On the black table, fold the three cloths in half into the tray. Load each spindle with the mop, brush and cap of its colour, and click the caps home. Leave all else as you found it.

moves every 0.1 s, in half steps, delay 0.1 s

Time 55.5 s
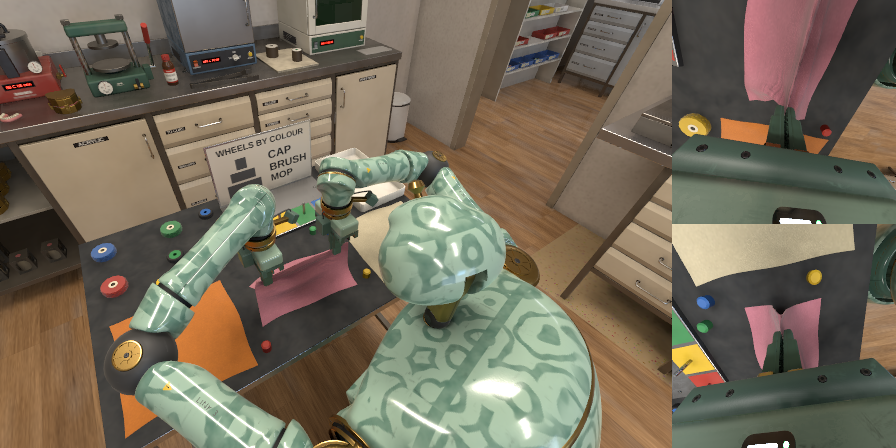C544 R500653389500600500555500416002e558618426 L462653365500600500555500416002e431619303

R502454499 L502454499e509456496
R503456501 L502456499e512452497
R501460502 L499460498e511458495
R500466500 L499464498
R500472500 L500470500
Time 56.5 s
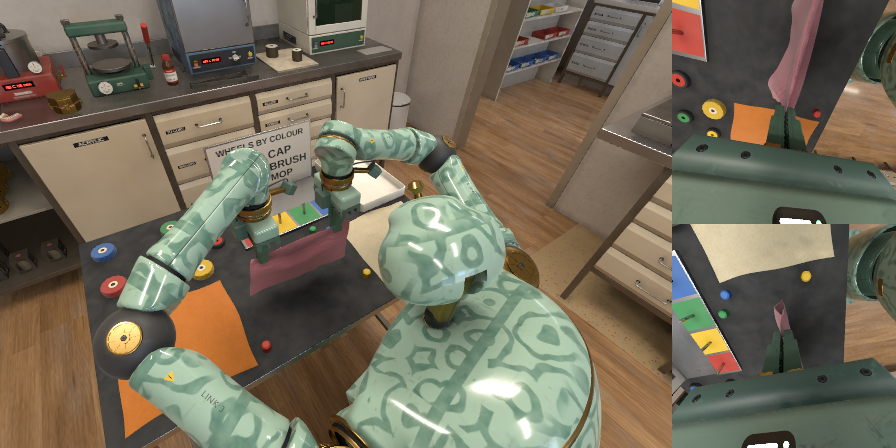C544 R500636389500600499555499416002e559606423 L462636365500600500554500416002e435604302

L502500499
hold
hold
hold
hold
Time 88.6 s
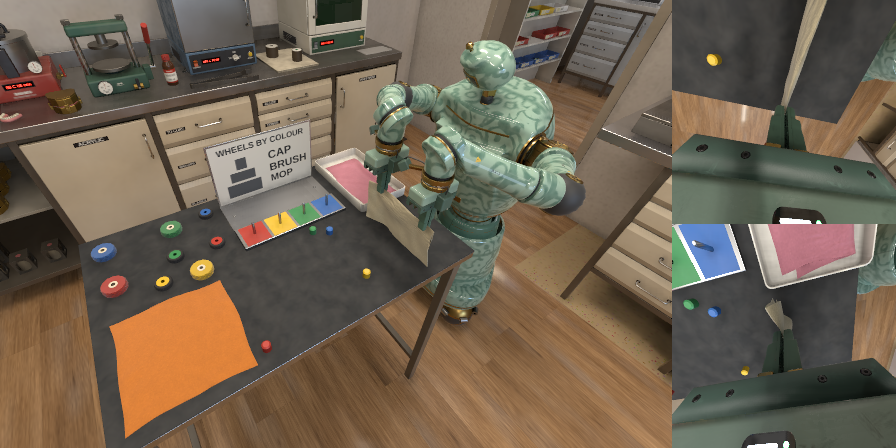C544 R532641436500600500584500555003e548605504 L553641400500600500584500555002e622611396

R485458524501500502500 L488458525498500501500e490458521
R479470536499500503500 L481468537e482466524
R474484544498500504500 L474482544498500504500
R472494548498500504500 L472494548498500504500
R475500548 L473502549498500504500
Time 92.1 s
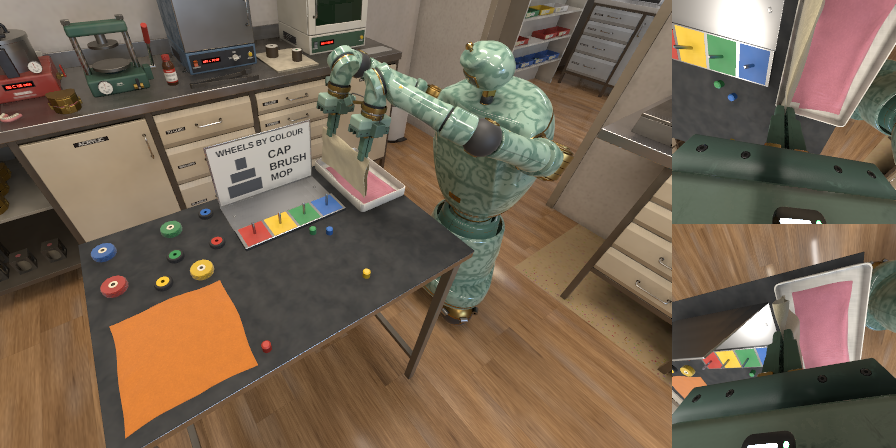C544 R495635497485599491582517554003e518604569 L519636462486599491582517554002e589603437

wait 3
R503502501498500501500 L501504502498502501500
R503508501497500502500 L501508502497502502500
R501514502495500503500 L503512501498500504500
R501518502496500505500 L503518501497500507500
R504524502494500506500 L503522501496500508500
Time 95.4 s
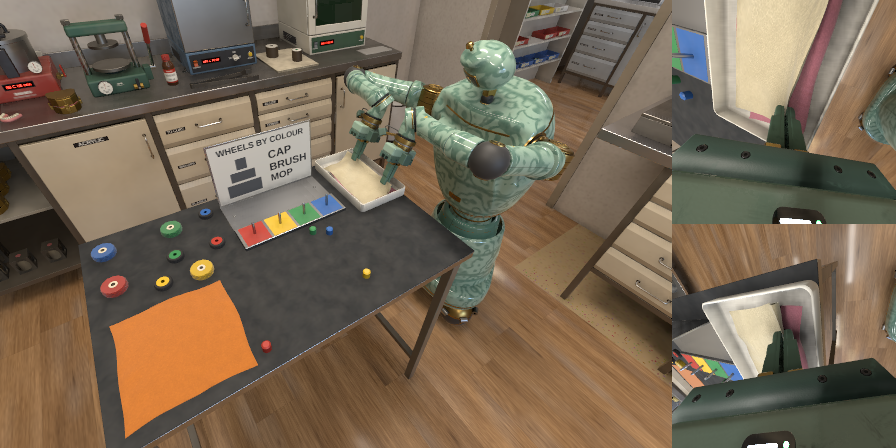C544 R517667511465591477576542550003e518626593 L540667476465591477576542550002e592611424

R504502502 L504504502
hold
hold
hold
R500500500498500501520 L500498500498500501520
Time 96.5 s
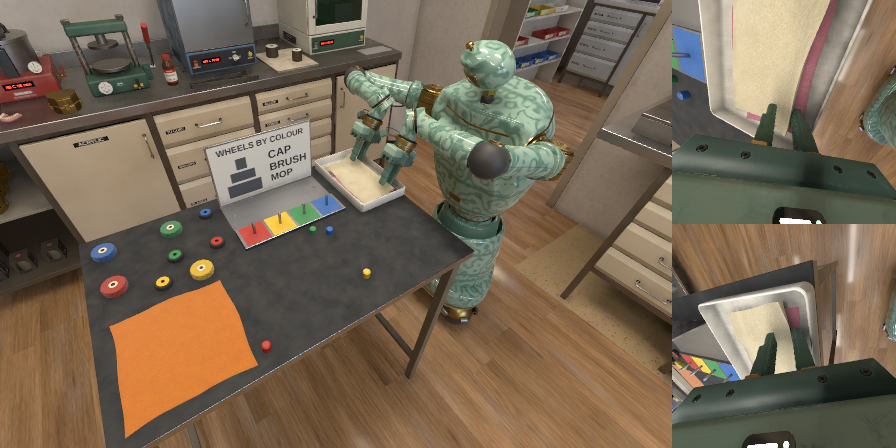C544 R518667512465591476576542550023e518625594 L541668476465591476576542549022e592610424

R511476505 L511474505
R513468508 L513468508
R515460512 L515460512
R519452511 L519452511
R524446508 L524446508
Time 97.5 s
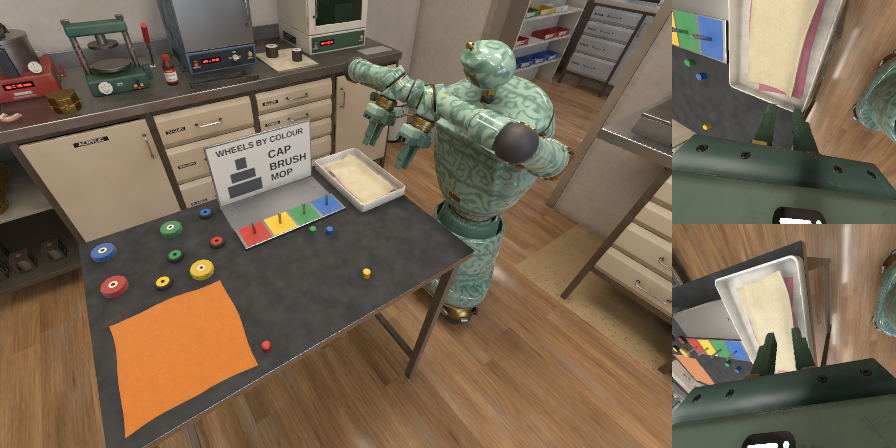C544 R529650504469593480578537551023e516613577 L552649469469593480578537551022e605599414

R530504427508500487500 L529504425507500486500
R530504427507500488500 L530504427508500487500
R530506427507500488500 L530504427508500487500
R528506428508500487500 L530504427507500486500
R529504425508500487500 L529504425507498486500
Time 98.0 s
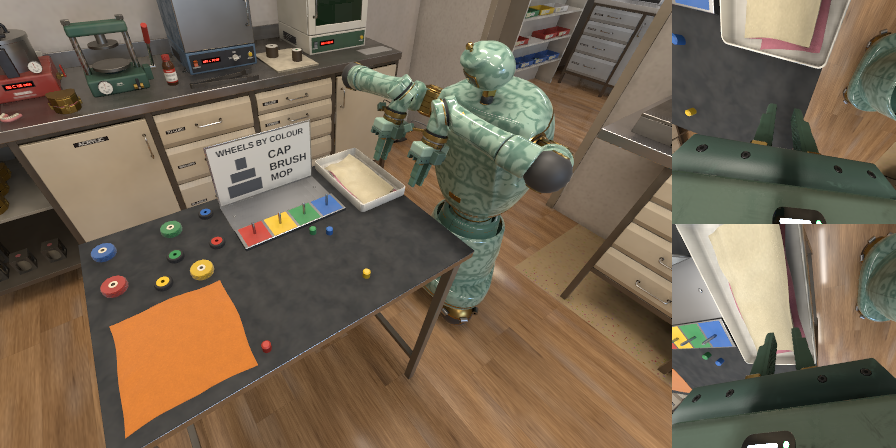C544 R537651484481597488581522553023e516611551 L560651448481597488582523553022e619606399

R530504427507500488500 L528504428508498487500
R530504427507500488500 L530504427508500487500
R526504432507500488500 L528502431508500487500
R524502438505500489500 L524502438507500488500
R520502448503500491500 L521502449505500489500
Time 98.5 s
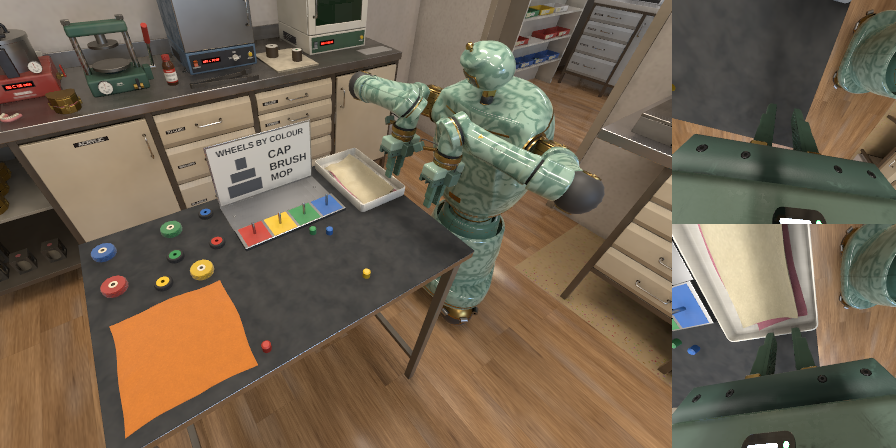C544 R545653463493600496584508554023e523610530 L568652428493600496584508554022e632611391

R517502457504500492500 L518500459504500492500
R512500468504500495500 L514500467503500493500
R510500476502500496500 L510500476
R505500487 L505498487501500497500
R504498495
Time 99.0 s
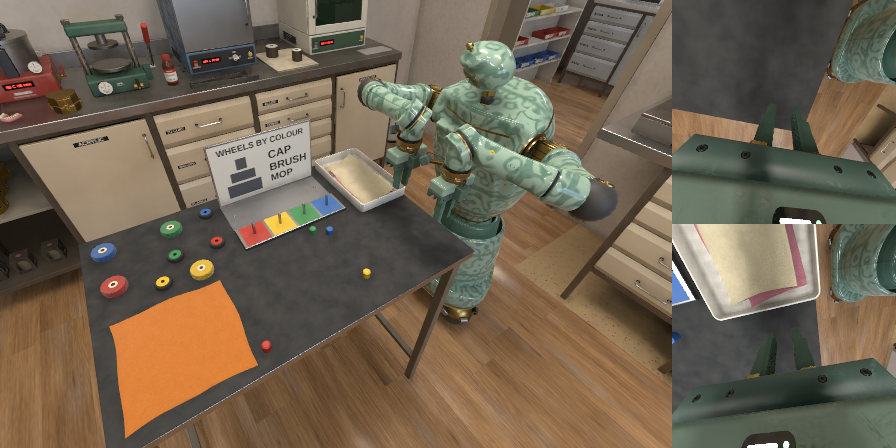C544 R549653453499600500584500555023e529610521 L571653418499600500584501554022e637613390

hold
R501498502 L501500502
hold
B500501499
B500504496
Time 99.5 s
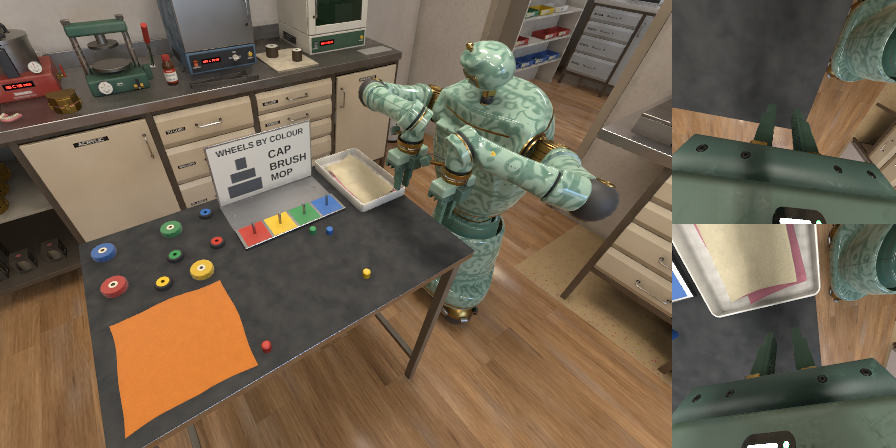C544 R549653453499600500584501555023e529610521 L571653418500600500584500554022e637613390

B499507493
B498511489
B498515484
B498520480
B497523477
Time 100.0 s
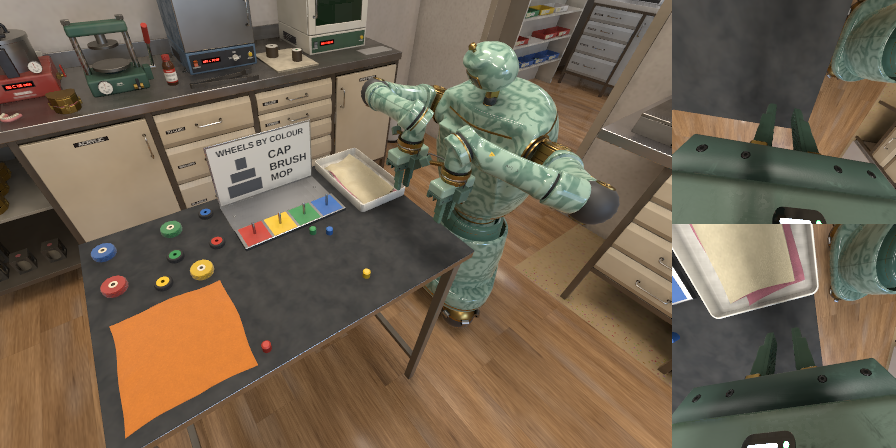C544 R549653453499600500586501551023e533610522 L570653417500600500586500551022e634613385

B497526474
B497530470
B496533467
B496537463
B496540460
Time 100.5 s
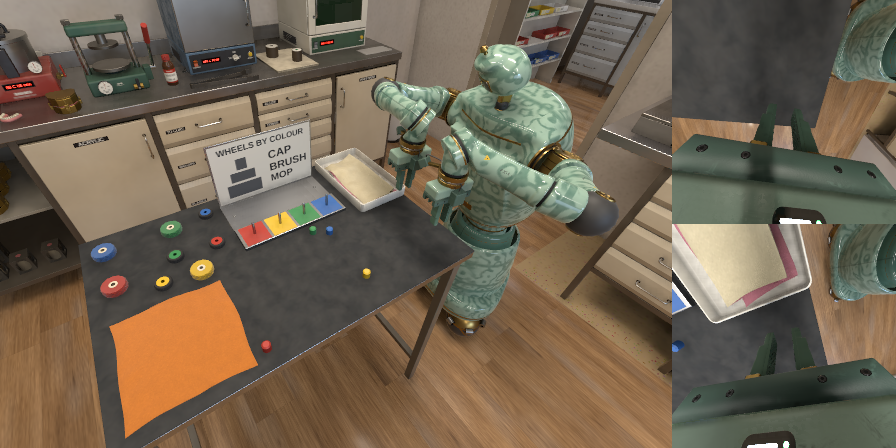C544 R551653452499600500591501541023e543610523 L568653414500600500591500540022e627613375

B496543457
B495545454
B495548452
B495551450
B496553447
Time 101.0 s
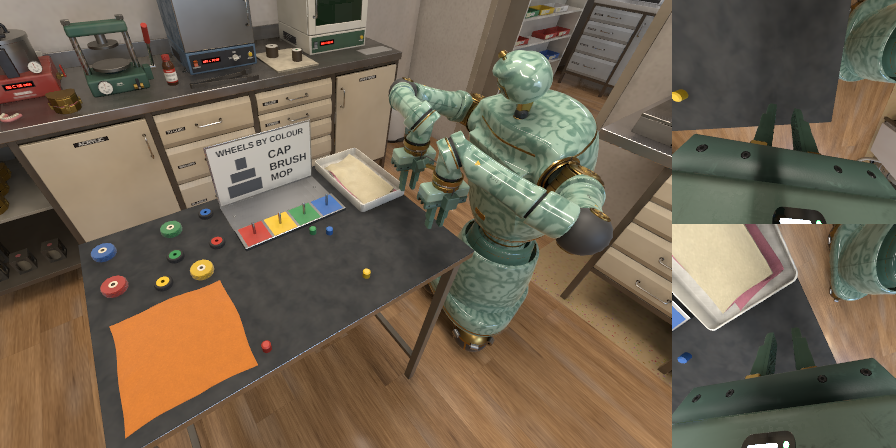C544 R554653451499600500597501524023e559610522 L564653410500600500597500524022e614613361

B496555445
B495557443
L502498499 B495558441
B495560440
B495560440
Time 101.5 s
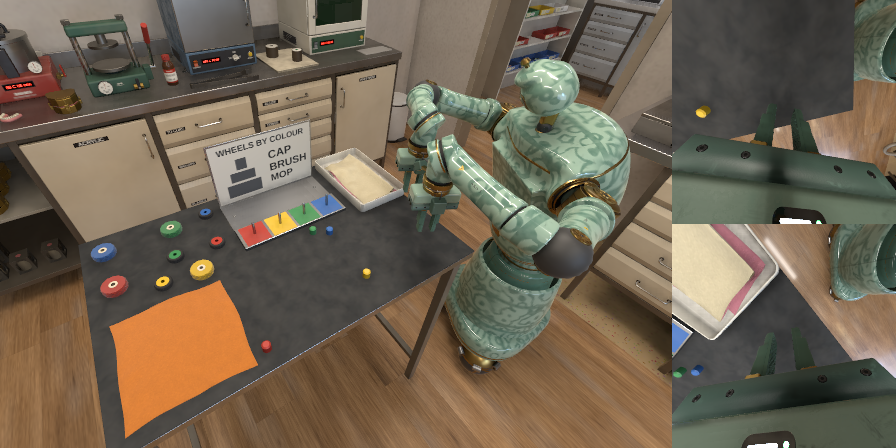C544 R556653449499600500600501502023e577610516 L557652407500600500600500502022e595613347

B495561439
B495562438
B495563437
B495563437
B494562438
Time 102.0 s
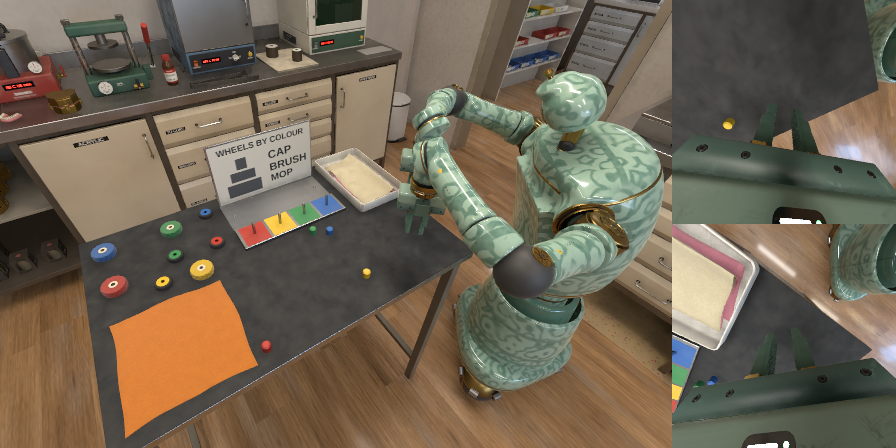C544 R558653445499600501598501478023e594610506 L549653404500600500598500478022e572613337

B494562437
B495561438
B495561439
B495560440
B495559441
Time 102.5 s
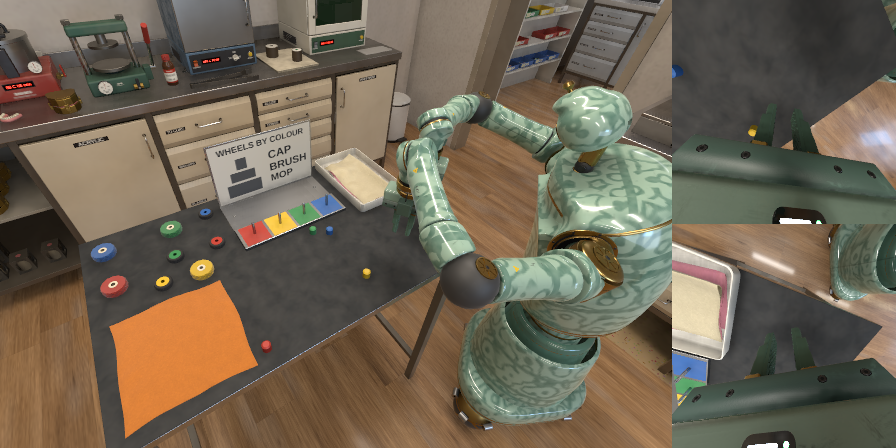C544 R560653442499600501590501456023e610611493 L541653404500600500589500455022e547613334

B495557444
B495555445
B496553447
B496551449
B495548452
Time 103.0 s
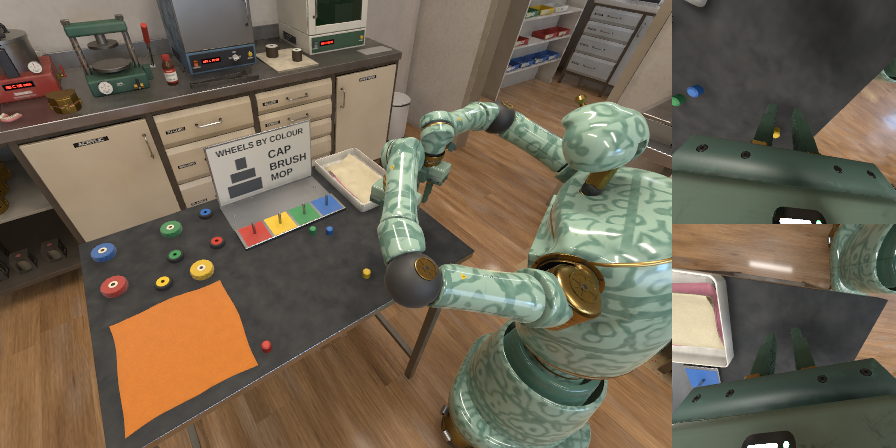C544 R560653438500600501578501437023e619610477 L534652406500600500578500437022e525613335

B495545455
B496543457
B496540460
B496537463
B496533466
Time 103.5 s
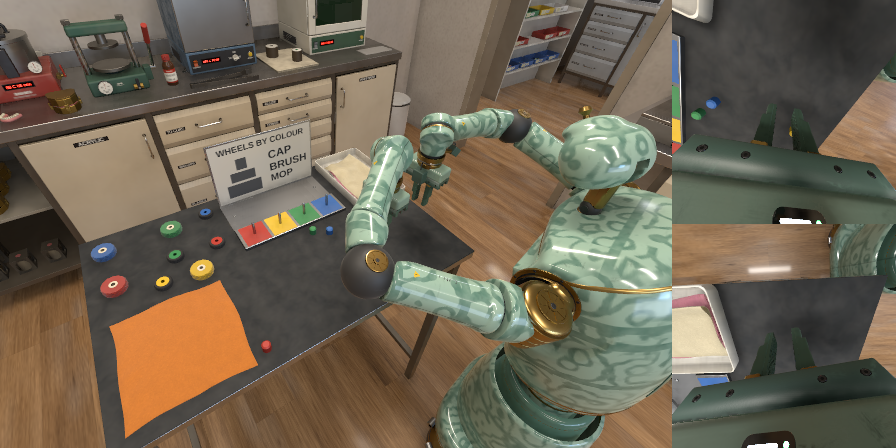C544 R560653436500600501566501425023e625611465 L528653408500600500566500425022e509613340

B497530470
B497527473
B497523477
B498519481
B498515485
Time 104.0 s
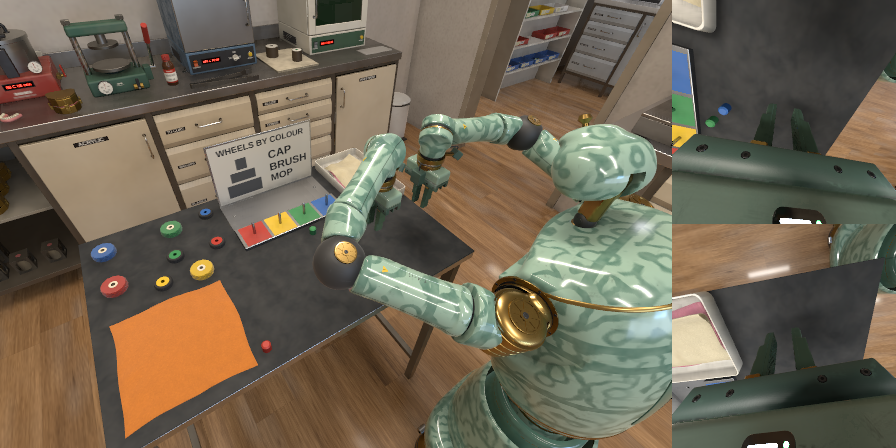C544 R560653434500600501558501419023e627610457 L525653410500600500558500418022e499613344

B499512488
B499508492
B499504496
B500502499
B500505500
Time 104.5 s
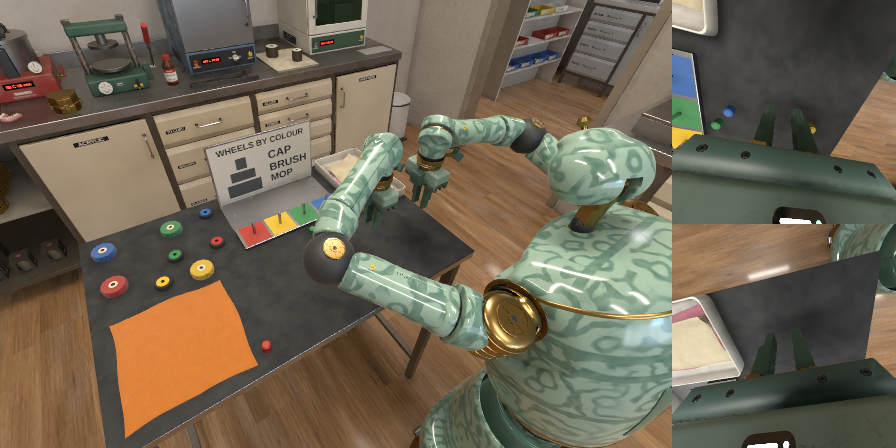C544 R559653433500600501555501417023e627610454 L524653410500600500555500416022e497613345

B500512500
B499519500
B499524500
B499529500
B499534500
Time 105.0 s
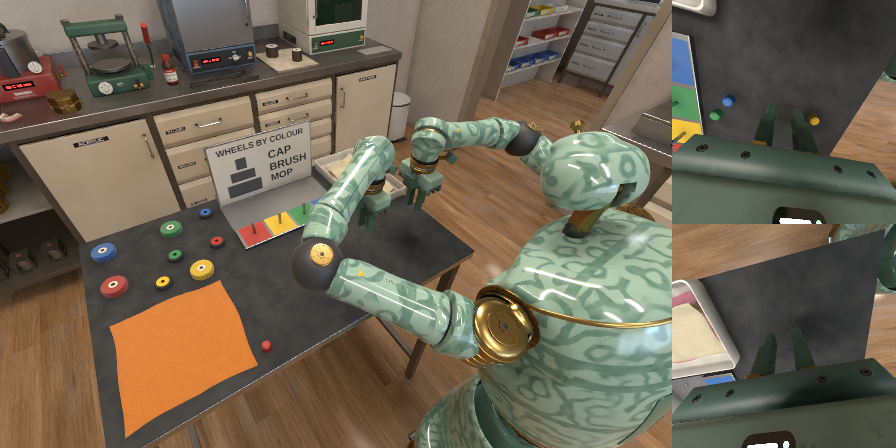C544 R552653428500600501555501417023e618610448 L517652405500600500555500417022e488613338

B499540500
B499545501
B498548500
B498552500
B498556500
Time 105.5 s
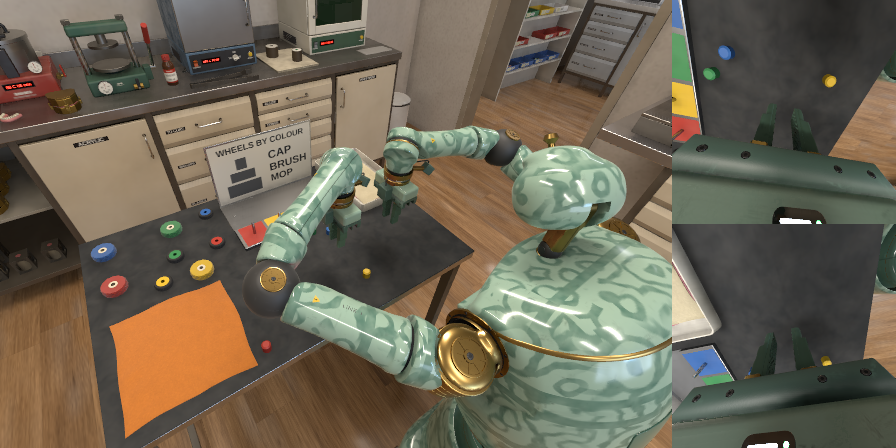C544 R532653414500600501555501417023e598610433 L497653391500600500555500417022e467613324

B498558500
B498560500
B498562501
B498564501
B498564500
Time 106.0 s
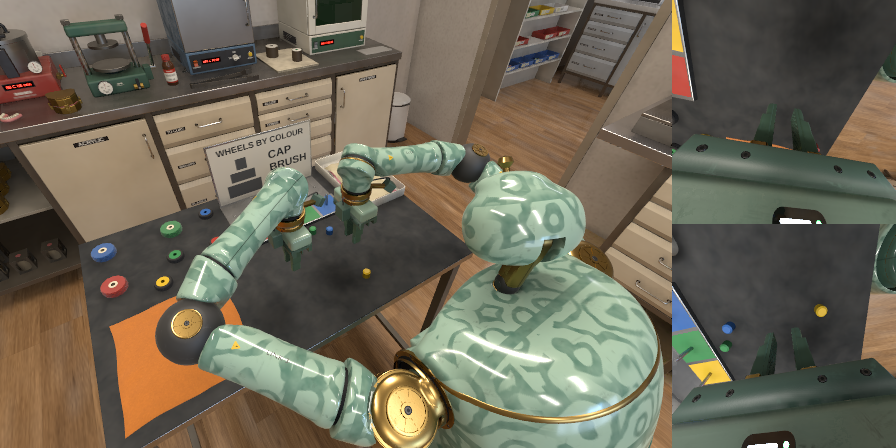C544 R505653394500600501556501417023e570610413 L470653371500600500555500417022e439613303

B498564500
B498564500
B498562500
B498561501
B499559501
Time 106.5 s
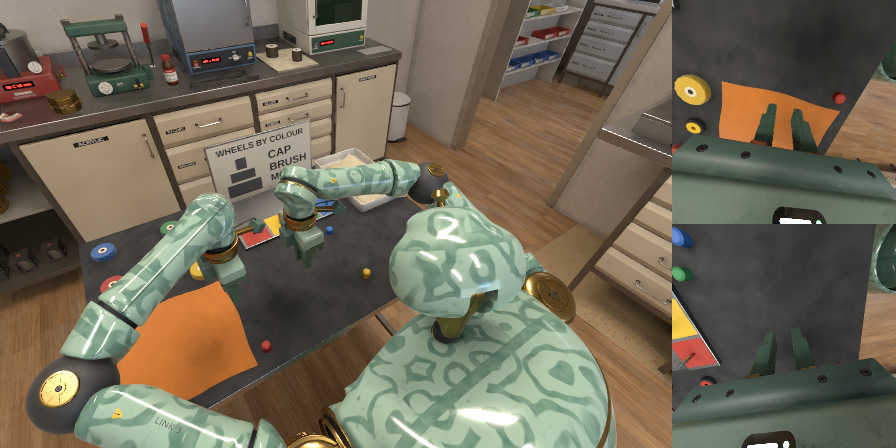C544 R476653374500600501556501417023e541610393 L441653350500600500555500417022e411613283

B499556500
B498552500
B498549500
B499545500
B499540500
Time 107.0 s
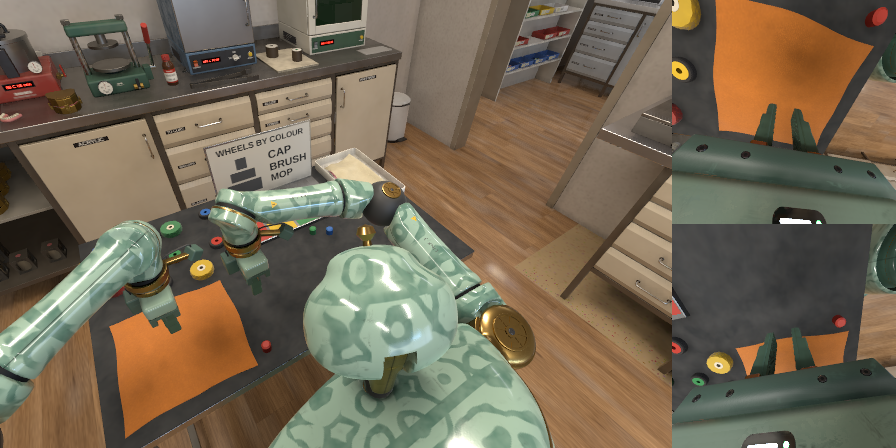C544 R452653356500600501556501417023e518610376 L417652333500600500555500417022e387613266

B499535500
B499530500
B499525500
B499519500
B500513500
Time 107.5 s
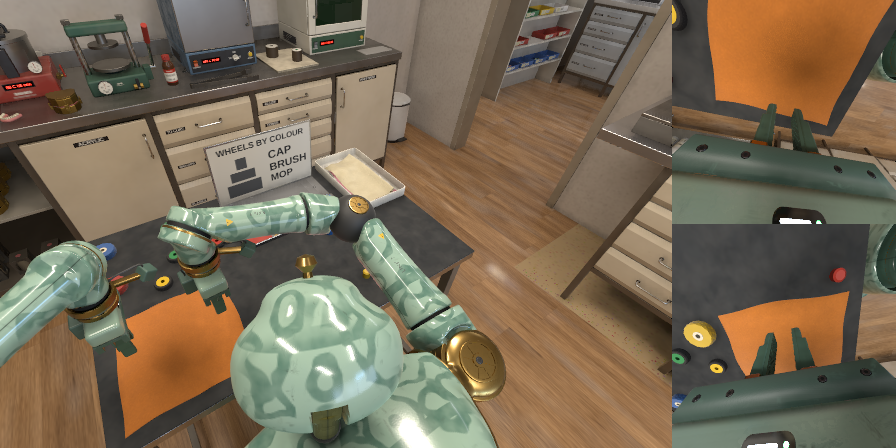C544 R437653346500600501556501417023e505610367 L402653323500600500555500417022e375613257

B500507500
hold
hold
R503506501500500500524 L501506502500500500524
R501514502 L499514503
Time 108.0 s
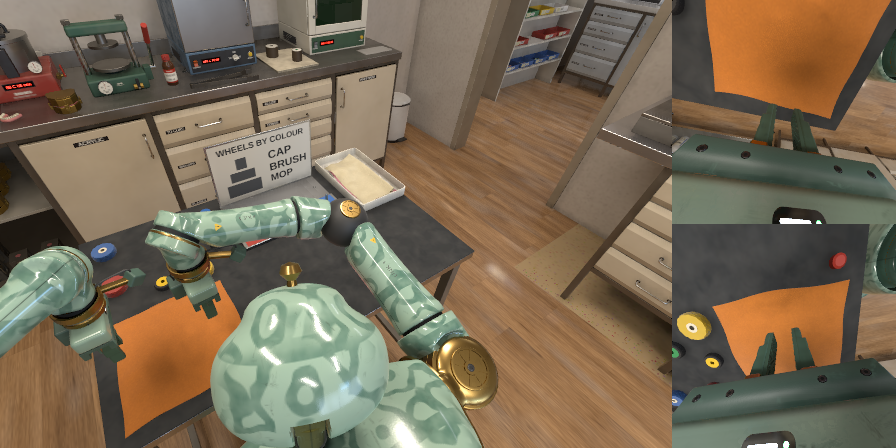C544 R436653345500600501556501417023e504611366 L401653322500600500555500417022e373613256

R499522503 L501522504
R502528503 L502528506
R503536505 L501536509
R502542506 L499542510
R502540503498502501500 L500542507
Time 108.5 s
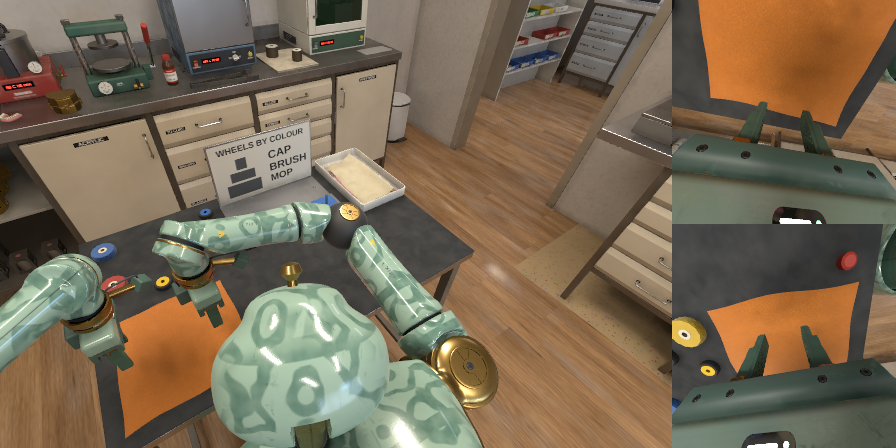C544 R436661346500600501556501417047e504616368 L400661324500600500555500417046e372619258

R501536502 L501536504
R503528501 L501528502
R502522499 L501524502500502500500
R502516499 L500518500
R500512500 L500512500
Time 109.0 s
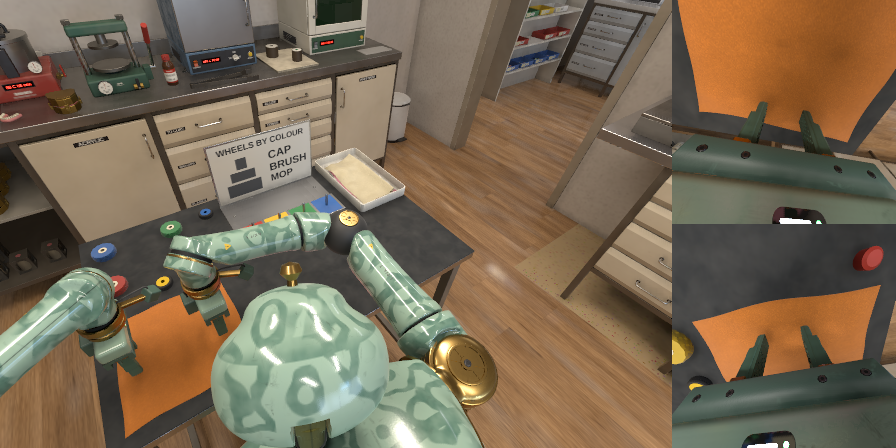C544 R436670347500600500555500416047e504622370 L400670325500600500555500416046e372624259

R500506500 L502506499
hold
hold
hold
R502504499 L499504498
R501510497 L499510498
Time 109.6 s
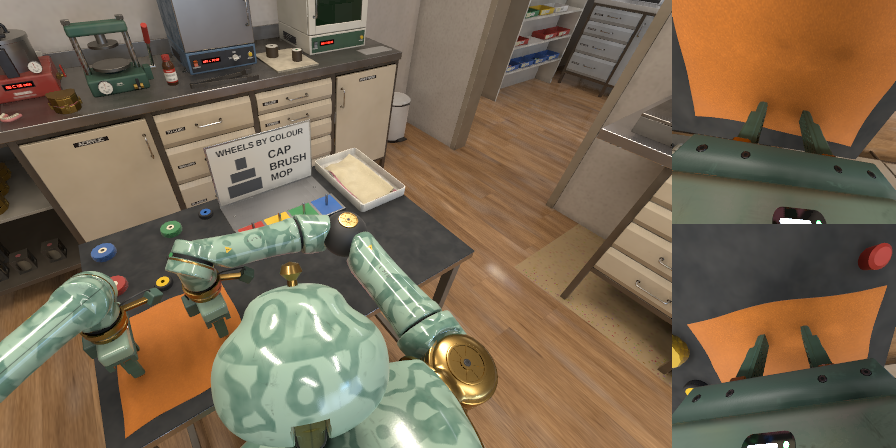C544 R436672347500600500555500416047e504622370 L400672325500600500555500416046e371625259

R499512498 L501510497
R500510500 L501510497
R502510499 L502508499
R500508500 L502510499
R500506500
L502508499
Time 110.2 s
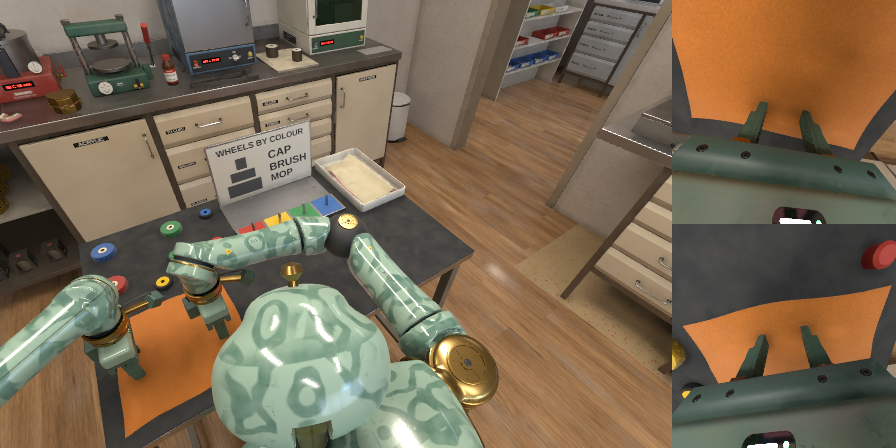C544 R436673347500600500555500416047e504623370 L400673325500600500555500416046e371626259

L502506499
hold
R500504500
L502504499
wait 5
R502504499500500500497 L502506499500500500497
hold
R500506500500500500497 L500506500500500500497
L500504500
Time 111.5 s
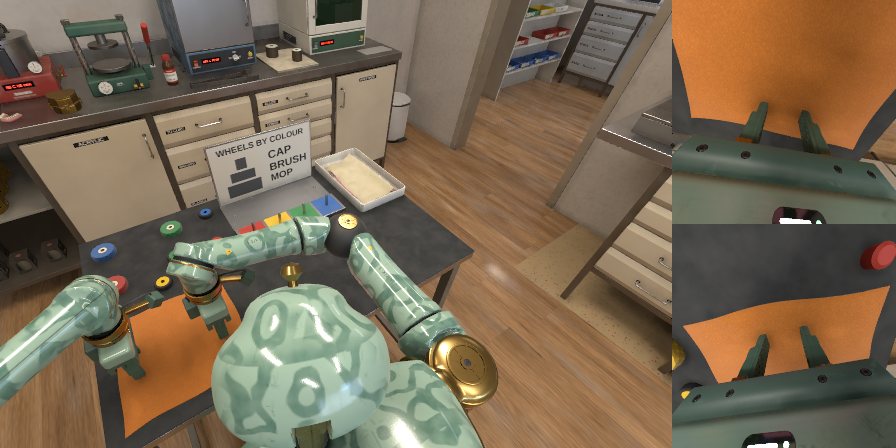C544 R436673347500600500555500416043e504623370 L400673325500600500555500416042e371626259

R498506501500500500497 L500506500500500500497
hold
R500504500500500500497 L500506500500500500497
hold
R500506500500500500497 L498504501500500500497
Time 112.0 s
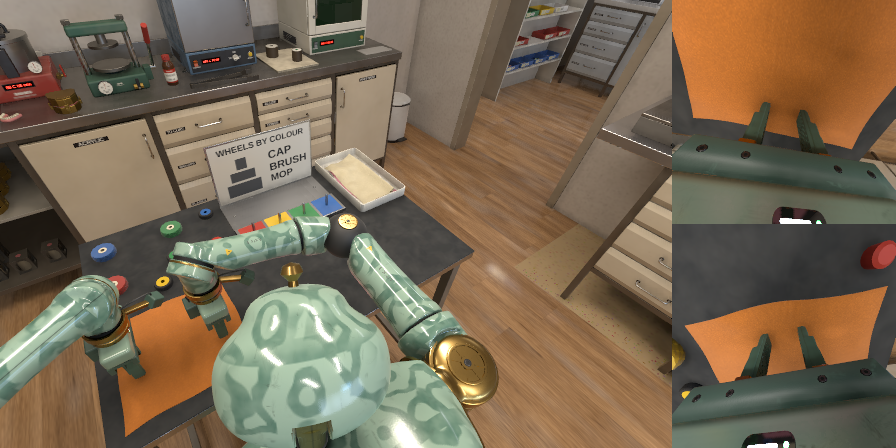C544 R436673347500600500555500416038e504623370 L400673325500600500555500416038e371626259

hold
R500506500502500499497 L500506500500500500497
hold
R501506502500500500497 L500506500500500500497
hold
